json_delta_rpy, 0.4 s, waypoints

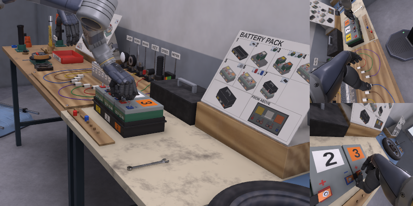R 475 -227 108, -1 0 -100, 58 -82 0, 7, tips 18 31 106, 18 63 108, 7 44 73, -10 41 63, -22 40 57. L 420 270 251, -7 25 -97, -25 93 26, 85, tips 15 3 124, 21 -97 125, 4 -97 125, -12 -98 122, -27 -94 107. Base. Camera -91 -1344 534, 50 80 -32, 86 -51 6

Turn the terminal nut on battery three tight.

{"right": {"position": {"x": 1.3, "y": -1.0, "z": 2.4}, "rotation": {"roll": 0.5, "pitch": -0.4, "yaw": 47.7}, "grip": 0.08, "thumb": {"thumb_x": 0.0, "thumb_y": -0.1, "thumb_z": 0.0}, "index": {"index_x": 0.0, "index_y": -0.1, "index_z": 0.0}, "middle": {"middle_x": 0.0, "middle_y": 0.1, "middle_z": 0.6}, "ring": {"ring_x": 0.0, "ring_y": -0.2, "ring_z": 2.5}, "little": {"little_x": 0.6, "little_y": -1.1, "little_z": 2.1}}, "left": {"position": {"x": -0.5, "y": -0.5, "z": 0.2}, "rotation": {"roll": 0.0, "pitch": -0.1, "yaw": 0.0}, "grip": 0.89, "thumb": {"thumb_x": 0.0, "thumb_y": 0.4, "thumb_z": -0.7}, "index": {"index_x": 0.1, "index_y": -0.2, "index_z": 0.0}, "middle": {"middle_x": 0.0, "middle_y": -0.1, "middle_z": -0.4}, "ring": {"ring_x": 0.0, "ring_y": -0.2, "ring_z": 0.0}, "little": {"little_x": -0.7, "little_y": -3.0, "little_z": -1.4}}, "base": {"forward": 0.0, "left": 0.1, "turn_left": 0.0}}
